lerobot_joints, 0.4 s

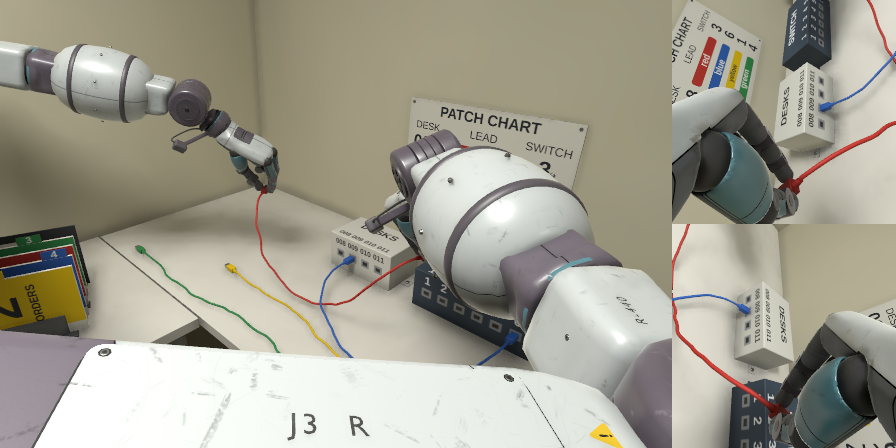R joints 94 30 -85 102 59 -50 -7, 737 96 215, 43 -5 -90, 22 98 5, 1, tips 20 43 153, 24 72 155, 9 56 78. L joints 38 95 -35 114 80 -31 -23, 607 533 214, 32 28 -91, -73 68 -5, 1, tips 19 -43 153, 25 -72 155, 9 -56 79. Torso joints 529. Base. Camera 246 -437 611, 45 78 -44, 87 -50 1
{"right_j1.pos": 94.3, "right_j2.pos": 29.7, "right_j3.pos": -84.6, "right_j4.pos": 101.8, "right_j5.pos": 59.1, "right_j6.pos": -49.7, "right_j7.pos": -6.6, "right_grip.pos": 1, "right_thumb_x.pos": 19.7, "right_thumb_y.pos": 42.5, "right_thumb_z.pos": 152.8, "right_index_x.pos": 24.1, "right_index_y.pos": 71.9, "right_index_z.pos": 154.9, "right_middle_x.pos": 9.0, "right_middle_y.pos": 56.0, "right_middle_z.pos": 78.5, "left_j1.pos": 37.7, "left_j2.pos": 95.3, "left_j3.pos": -35.2, "left_j4.pos": 114.3, "left_j5.pos": 79.6, "left_j6.pos": -31.0, "left_j7.pos": -22.6, "left_grip.pos": 0, "left_thumb_x.pos": 19.4, "left_thumb_y.pos": -43.3, "left_thumb_z.pos": 153.1, "left_index_x.pos": 24.9, "left_index_y.pos": -72.3, "left_index_z.pos": 154.8, "left_middle_x.pos": 8.8, "left_middle_y.pos": -56.1, "left_middle_z.pos": 78.7, "t1.pos": 529.3, "forward.pos": 0.0, "left.pos": 0.0, "turn_left.pos": 0.0}

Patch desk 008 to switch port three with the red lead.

{"right_j1.pos": 92.6, "right_j2.pos": 31.3, "right_j3.pos": -85.2, "right_j4.pos": 93.9, "right_j5.pos": 81.9, "right_j6.pos": -42.9, "right_j7.pos": -40.3, "right_grip.pos": 0, "right_thumb_x.pos": 22.6, "right_thumb_y.pos": 57.4, "right_thumb_z.pos": 148.3, "right_index_x.pos": 26.4, "right_index_y.pos": 57.5, "right_index_z.pos": 150.1, "right_middle_x.pos": 9.0, "right_middle_y.pos": 55.6, "right_middle_z.pos": 78.9, "left_j1.pos": 40.2, "left_j2.pos": 82.1, "left_j3.pos": -31.6, "left_j4.pos": 112.7, "left_j5.pos": 86.5, "left_j6.pos": -41.1, "left_j7.pos": -43.1, "left_grip.pos": 0, "left_thumb_x.pos": 23.4, "left_thumb_y.pos": -56.3, "left_thumb_z.pos": 149.1, "left_index_x.pos": 25.9, "left_index_y.pos": -60.3, "left_index_z.pos": 150.8, "left_middle_x.pos": 8.8, "left_middle_y.pos": -56.2, "left_middle_z.pos": 78.7, "t1.pos": 529.1, "forward.pos": 0.0, "left.pos": 0.0, "turn_left.pos": 0.0}
